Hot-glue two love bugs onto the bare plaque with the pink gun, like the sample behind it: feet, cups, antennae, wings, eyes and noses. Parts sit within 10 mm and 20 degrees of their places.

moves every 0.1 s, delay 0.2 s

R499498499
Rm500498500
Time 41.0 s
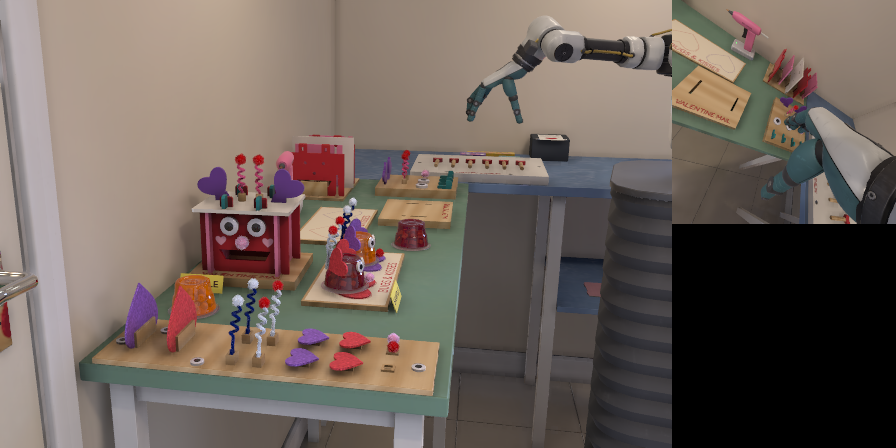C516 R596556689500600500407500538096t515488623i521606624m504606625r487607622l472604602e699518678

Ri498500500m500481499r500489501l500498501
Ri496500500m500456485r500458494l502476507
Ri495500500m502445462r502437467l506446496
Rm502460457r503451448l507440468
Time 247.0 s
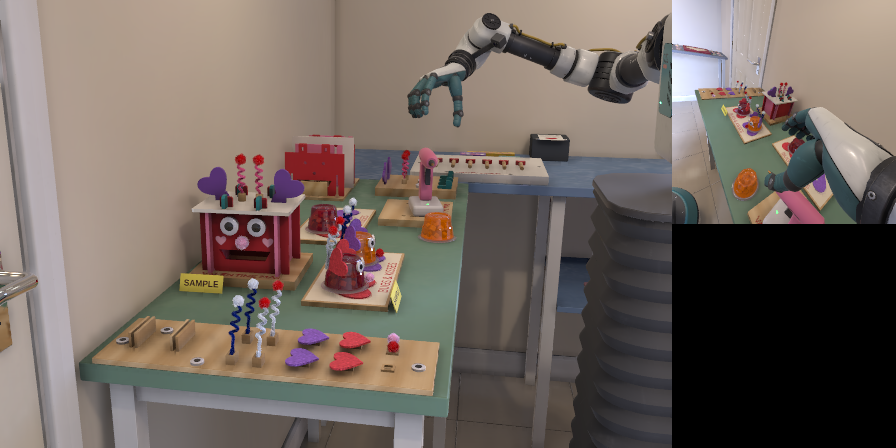C516 R556551631496590456418472450076t515502624i521592626m504592625r488592621l473591609e654529653

R489564475532478521500
R484555481529483520500
R487549488521490515500
R492548493
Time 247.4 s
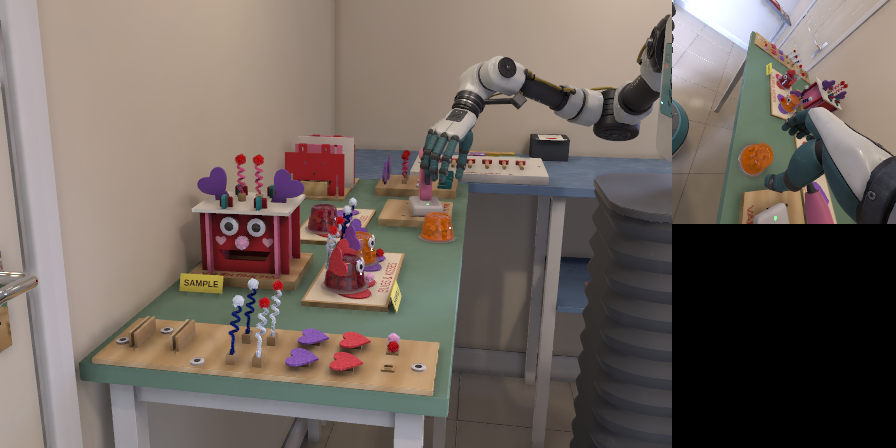C516 R558580617483599499448490415076t515502624i521592626m504592625r488592621l473591609e653553643

R498542498504499502500
R500530500
R500516500
hold
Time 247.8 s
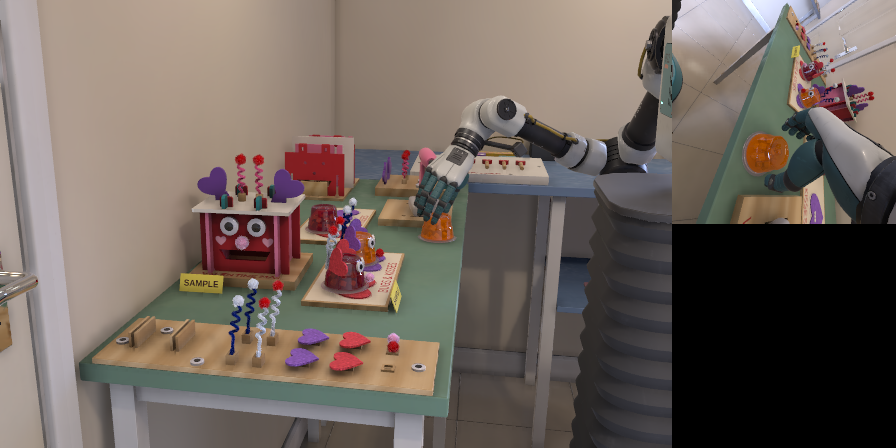C516 R554599615470594515456500410076t515502624i521592626m504592625r488592621l473591609e653575624

hold
hold
hold
hold
hold
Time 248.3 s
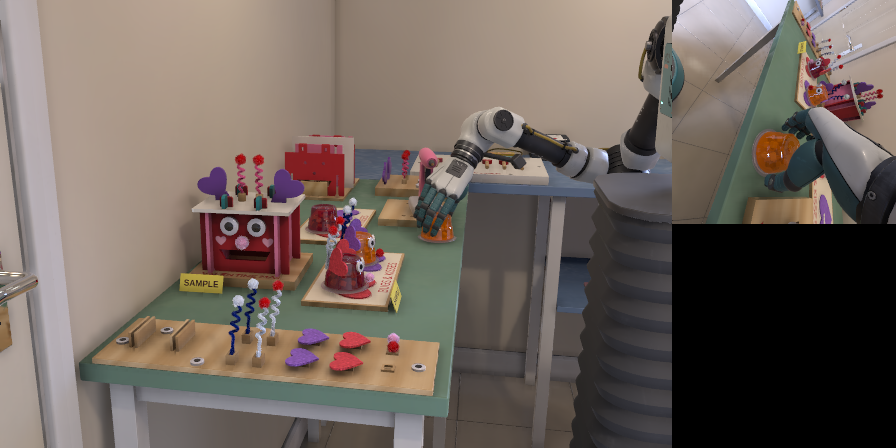C516 R554602615470594515456500410076t515502624i521592626m504592625r488592621l473591609e653576623

R499499500
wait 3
Rt500507501i500496500m500495500r500494500l499495501
Rl499495501
Ri500496500m500495500r500494500l499497500
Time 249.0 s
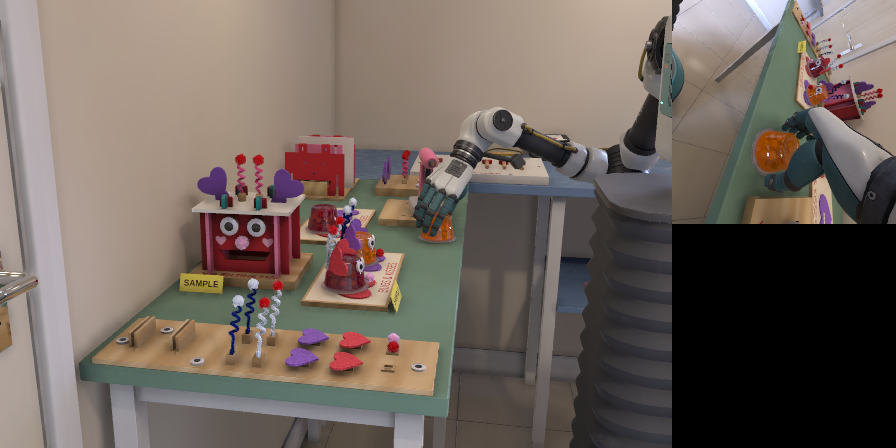C516 R554602615470594515456500410076t515502624i521592626m504592625r488592621l473591609e652576623

Rt499503500i500496500m500495500r500494500l500502499
Rt499502500i500496500m500495500r500495500
Rt500503500i500496500m500495500r500495500l499503498
Ri500495500m500495500r500495500l499508498
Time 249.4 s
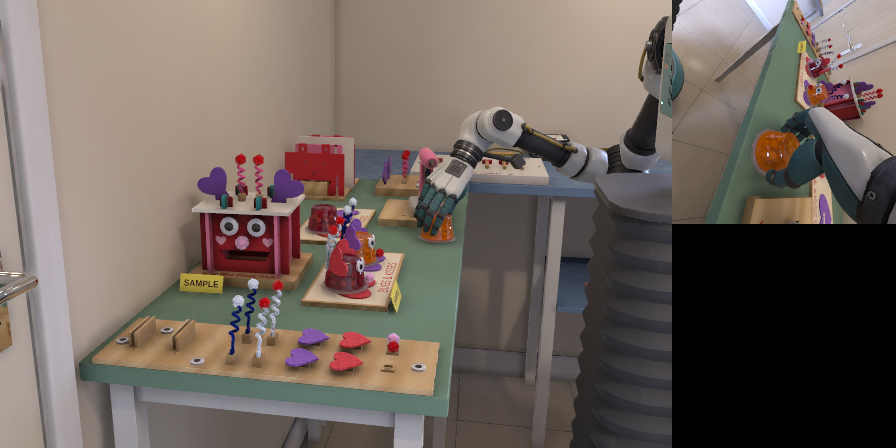C516 R554602615470594515456500410062t515509625i521586626m504585625r488584621l473583611e652576623

Rt500498500i500501500m500495500r500495500
Rt500504500i500499500m500499500r500498500
Rt500512499i500496500m500499499
Rt501519498i500491499m500498499
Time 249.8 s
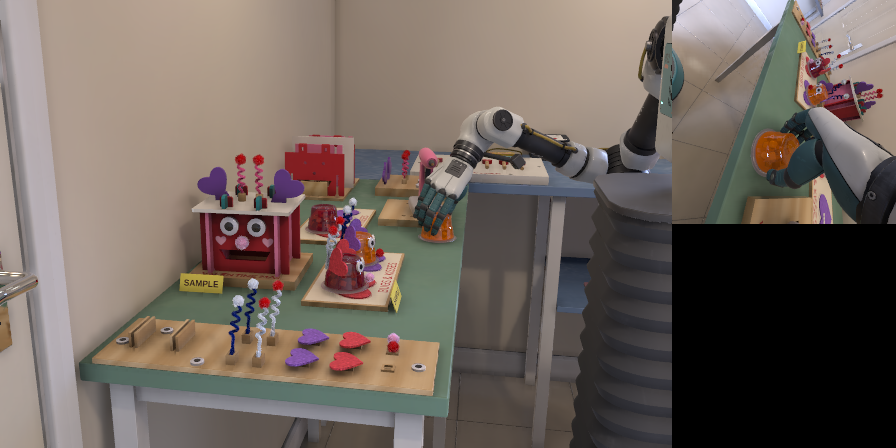C516 R554602615470594515456500410060t515508625i521584626m504581626r488578621l473589609e652576623

Rm500496499l500499500
R499496499500500501500t501517498i499489499m500492499r500498500
R498486498i499488499
R493474495500500504500l500498500
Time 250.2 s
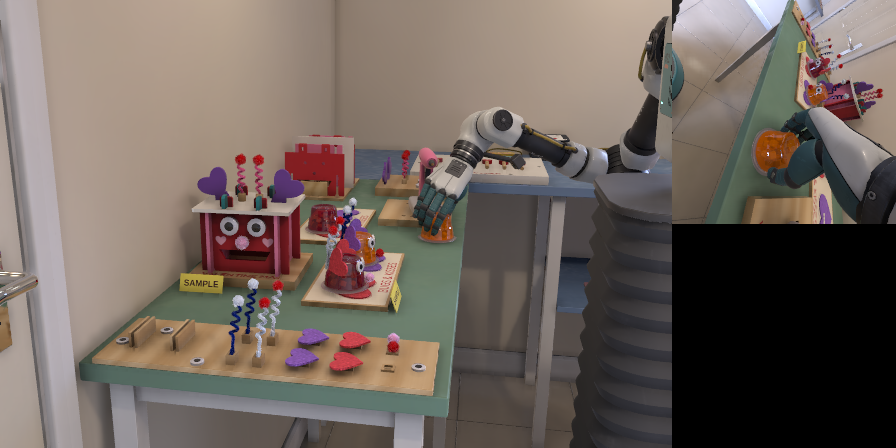C516 R554602615470594515456500410057t515512624i521584625m504582625r488578621l473590609e652576623

R477465488498500510500
R458459482495500517500
R440448479494500524500
R431440484495501527500t500517498m501495499l500499500
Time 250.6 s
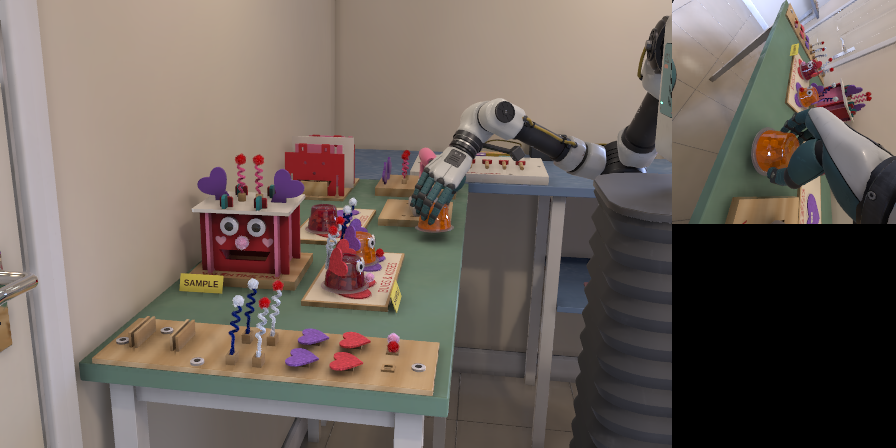C516 R551595614464592514456497410056t515512624i521584625m504580625r488576621l473587609e650575624

R430438501498504526500
R435446522499508520500
R447468548499515507500l500499500
R461496563496520494500
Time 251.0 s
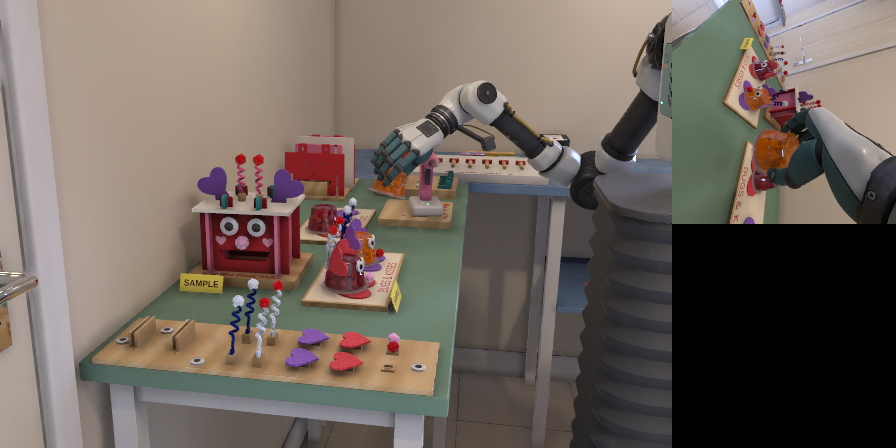C516 R525574608437577509459477412056t515512624i521584625m504581625r488576621l473586609e631578615

R473525564492523482500
R479543558489524476500
R483549549491521476500l500499500
R484545543497517480500
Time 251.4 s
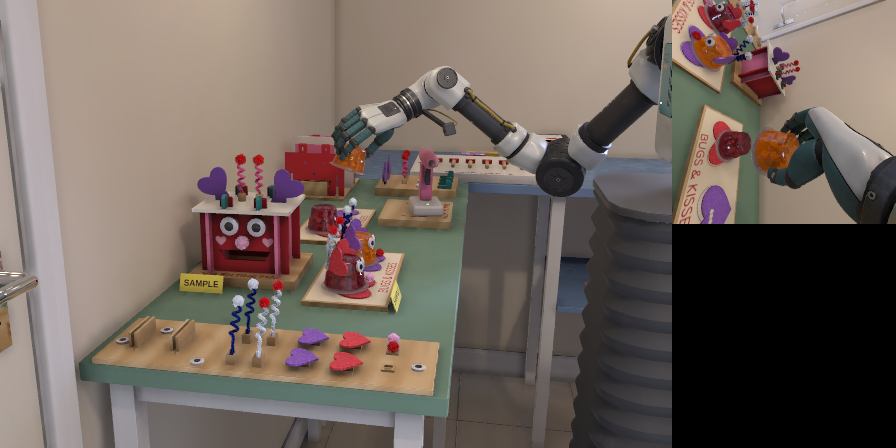C516 R507572632446582519436475427056t515512624i521584625m504581625r488576621l473585609e611569615

R486539538502513483500
R491536531505509487500
R495533523506505490500l500499500
R500527514505502494500
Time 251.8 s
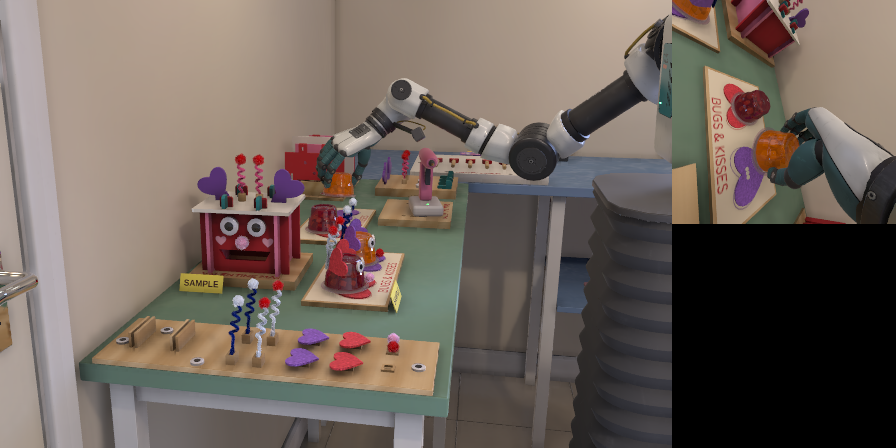C516 R501588646471593523419489442056t515512624i521584625m504581625r488576621l473584609e600562613

R501518505
R503509501
hold
hold
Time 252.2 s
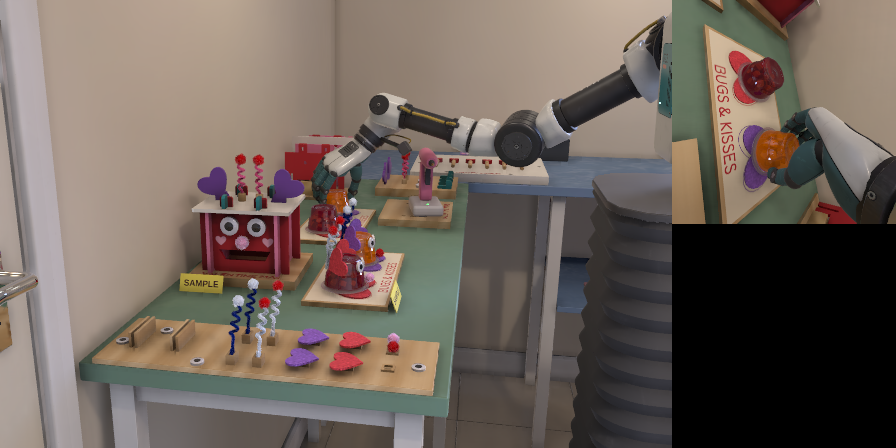C516 R500599653481594529416500445056t515512624i521584625m504581625r488576621l473583609e594556611

hold
Rt500513499i500491500m500496500l500499500
Rt500504500i500497500m500498500
Rt500499500i500501500m500501500r500501500l500501500
Rt500497500i500503500m500503500r500503500l500503500
Rl500503500
Rl500503500
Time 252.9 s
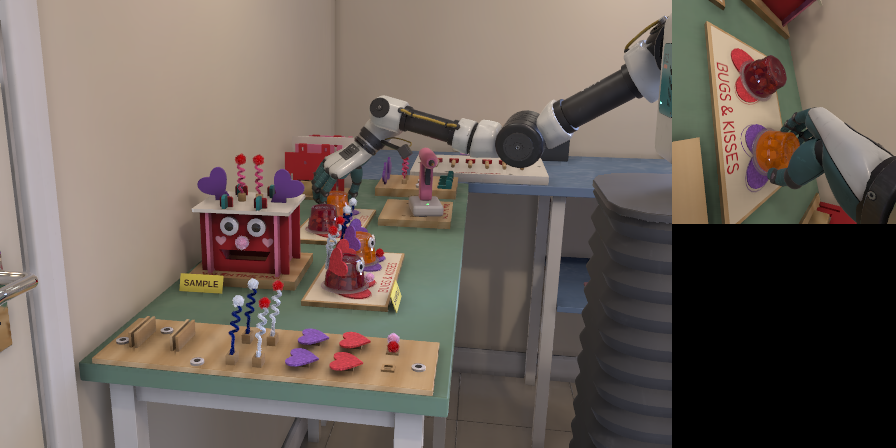C516 R500599653480594529416499445059t515510625i521585625m503582625r488576621l473583609e594557611

Rr500501500
hold
Rm501499500
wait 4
R502498498
R503498498
Rm500498500
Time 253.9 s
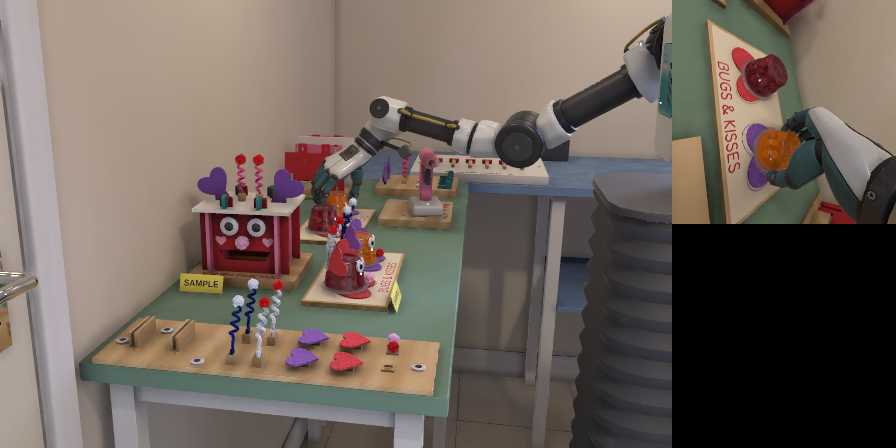C516 R500600653481594529416500445063t515509625i521588625m504585625r488579621l472587609e595557611

hold
hold
hold
Ri500498500
